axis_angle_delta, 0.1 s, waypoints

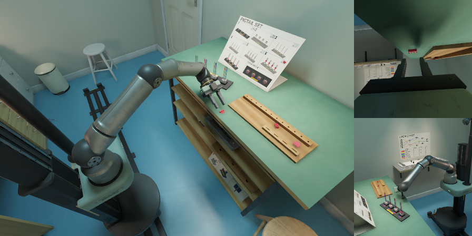R 686 -17 40, 1 -87 -50, 100 1 1, 35. Base. Camera 223 -467 697, 26 58 -77, 87 -49 -8

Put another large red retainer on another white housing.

position: 0.1 -0.5 -0.7
base: 0.0 0.1 0.0
